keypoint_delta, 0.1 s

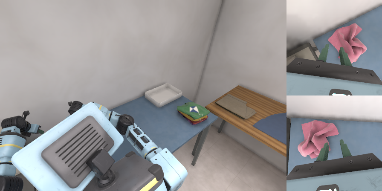R -461 766 744, -35 89 31, 59 -5 81, 36. L -660 757 645, 1 87 48, 100 1 -4, 34. Base. Camera 911, 1 57 82, 100 -2 0

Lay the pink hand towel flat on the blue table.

R490524513491493509501499501 L495522513491498509483498497 B500500500
